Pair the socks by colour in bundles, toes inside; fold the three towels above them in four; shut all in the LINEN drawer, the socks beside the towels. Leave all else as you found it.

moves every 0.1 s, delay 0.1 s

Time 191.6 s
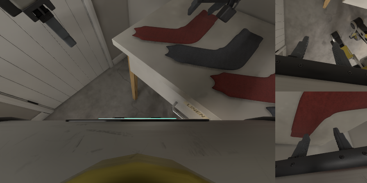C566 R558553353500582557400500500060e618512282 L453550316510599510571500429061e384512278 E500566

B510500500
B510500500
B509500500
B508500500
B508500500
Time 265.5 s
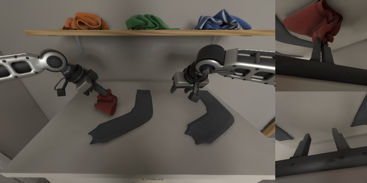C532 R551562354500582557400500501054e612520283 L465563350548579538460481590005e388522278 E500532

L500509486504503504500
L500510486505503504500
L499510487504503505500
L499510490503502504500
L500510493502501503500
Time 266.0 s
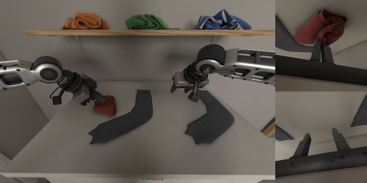C532 R552562354500582557400500501054e612520283 L465568342543580542467471590005e385522274 E500532

L500511494502501503500
L500510495
L500506497501501501500
hold
hold
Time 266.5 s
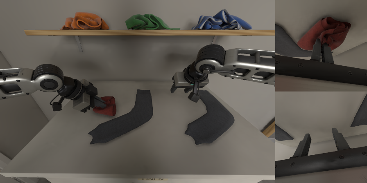C532 R551562354500582557400500501054e612520283 L465572340541580543469467589005e384524273 E500532

hold
hold
hold
L500500500500500500517
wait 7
L498496496
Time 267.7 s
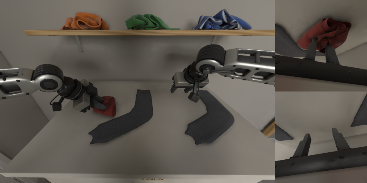C532 R551562354500582557400500501054e612520283 L465572340541580543469467589022e384524273 E500532

L495491491499501500500
L494488489499502500500
L495488490500503501500
L499486489498508503500
L502482489495513504500
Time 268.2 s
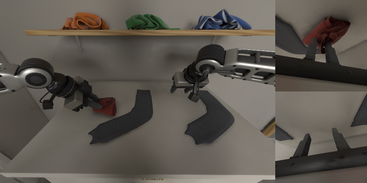C532 R551562354500582557400500501054e612520284 L463567335542581541474468591022e382523269 E500532

L503480488493515504500
L503481488494516504500
L507487489495516505500e508490510
L511494491496516506500e511490514
L512496492497516506500e512490514
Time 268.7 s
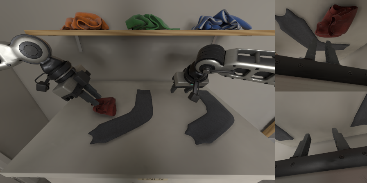C532 R552562354500582557400500501054e612520284 L466558328544588519504477597022e385519272 E500532

L511496492498516505500
L511496492498515505500
L511496492497515506500
L511496491497516506500
L510496492497515505500
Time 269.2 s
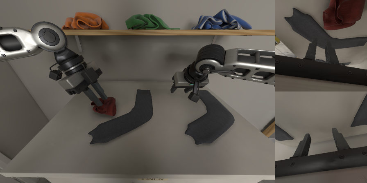C532 R551562354500582557400500501054e612520283 L472555324537593502536484592022e392514280 E500532

L506498496498509503500
hold
L500500500
hold
R502500501500500500495 L503500499501500500519
R511502503 L518503497501503501500
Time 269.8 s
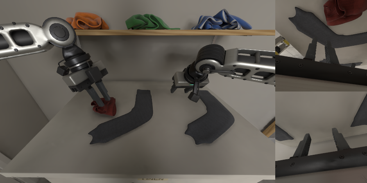C532 R551562354500582557400500501054e612520283 L474555322533594496546487588022e397513284 E500532

R522503506500501500500 L534506494500507502500
R528504508500501500495 L542507492500509503500e532490522
R527504508 L542507492501509503500
R526504508500501500495 L541507492501509503500
R526504508 L542507492500509502500
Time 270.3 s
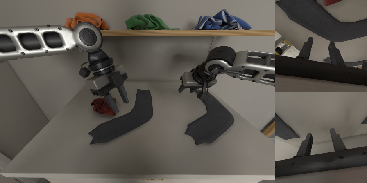C532 R562564357501582557400500501044e617523279 L491558319529596493557488581041e410509293 E500532

R526503508 L542507492500509502500
R527503508 L541507492501508503500e541496513
R527503508500501500500 L541507493501508503500e543495510
R526504508 L542507493501509502500
R526504508500501500497 L541507492501509502500
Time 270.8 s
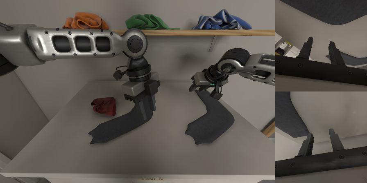C532 R577565361502582557400500503039e621526273 L514561315522597490571492570041e433507302 E500532

R526504508 L541507492501509502500
R526503508 L541507493501509502500
R526503508 L541507493501509502500
R527503508500501500500 L542506492501508502500e548506494
R525504508 L539507492500508503500e547505490
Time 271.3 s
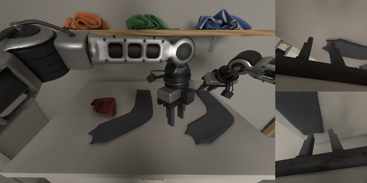C532 R592567366502582557400500504036e623528270 L537565310515598488582494557041e458510303 E500532

R515507508 L527511495
R506510508 L513515498
R501512508 L507516499501500499500
R501512508 L507515498
R502512508 L507515498
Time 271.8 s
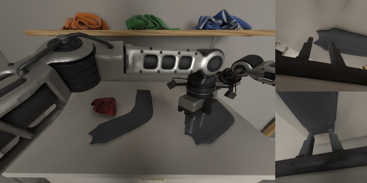C532 R599572371502582557400500504036e623530271 L550572308511598487586497550041e473514301 E500532

R502511507 L507515499
R501507504 L505509499
hold
L499500500
hold
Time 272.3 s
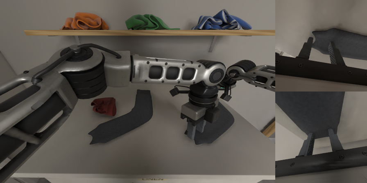C532 R600577373502582557400500504036e621531274 L553578307512598487586496550041e476518300 E500532

hold
R500501501 L500501500
R500502502 L500502500
R500503502 L500503500
R500503501 L500503500
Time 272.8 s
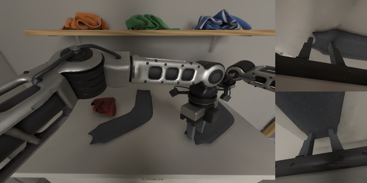C532 R600577374502582557400500504036e621531274 L553578307512598487586496550041e476518301 E500532

R500503501 L500503500
R500503502 L500503500
L500502500499500500500
hold
hold
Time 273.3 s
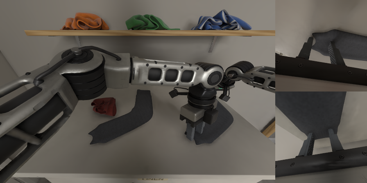C532 R600577375502582558400500504036e621531275 L553579307512598487586496550041e476519301 E500532

R501504500500500500495 L501502501500501501495
L502502501
L503502501500500500495
L503502501
R500504500499500499500 L503502502499500501495
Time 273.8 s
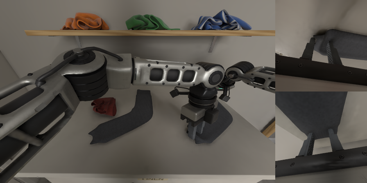C532 R600577375502581558400500504035e621531274 L554579308512598487587496550031e477519301 E500532

R500505501499500499495 L503503502
L503503501500500500495
R501505500499500500495 L503503502
L503503502500501501495
R502505500499500500495 L503503501
